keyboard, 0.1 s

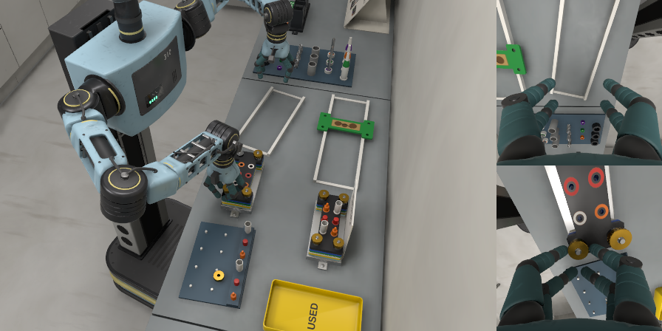R -61 1035 807, 0 100 0, 88 0 -48, 28, tips 17 -23 131, 19 22 131, -19 10 127, -19 -10 127. L 91 944 1228, 0 100 0, -97 0 22, 67, tips 19 41 131, 19 -41 131, -19 -41 131, -19 41 131. Base. Camera 1115, 0 75 66, 100 -1 0

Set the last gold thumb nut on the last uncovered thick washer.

R> r8 s1 e2 thumb 1 0 0 middle 0 3 1 ring 0 -3 1
